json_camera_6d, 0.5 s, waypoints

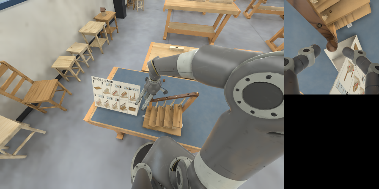R 70 10 722, -1 54 84, -70 60 -39, 43, tips 0 -34 176, 30 124 157, 0 32 178, -30 124 157. Base. Camera 866, 0 -54 -84
{"arm": {"position": [0.070, 0.010, 0.722], "rotation": [0.713, 0.594, -0.372, -0.701, 0.600, -0.386], "gripper": 0.043, "thumb": [0.000, -0.034, 0.176], "index": [0.030, 0.124, 0.157], "middle": [0.000, 0.032, 0.178], "ring": [-0.030, 0.124, 0.157]}, "base": [0.000, 0.000, 0.000]}

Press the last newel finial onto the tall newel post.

{"arm": {"position": [0.068, -0.048, 0.711], "rotation": [0.372, 0.812, -0.450, -0.924, 0.277, -0.264], "gripper": 0.044, "thumb": [0.000, -0.034, 0.176], "index": [0.030, 0.125, 0.157], "middle": [0.000, 0.032, 0.178], "ring": [-0.030, 0.125, 0.158]}, "base": [0.000, 0.000, 0.000]}
